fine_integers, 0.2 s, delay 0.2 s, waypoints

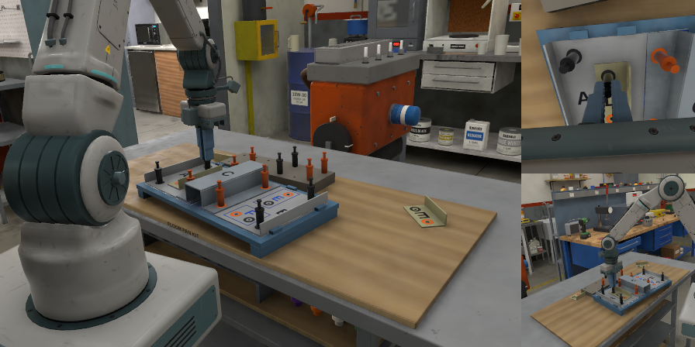R 516 119 955, 0 0 -100, -33 -94 0, 8. Camera -271 -437 1254, 83 44 -35, 45 -89 -5
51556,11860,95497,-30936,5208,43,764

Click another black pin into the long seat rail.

51552,11757,95487,-30941,5225,140,1764
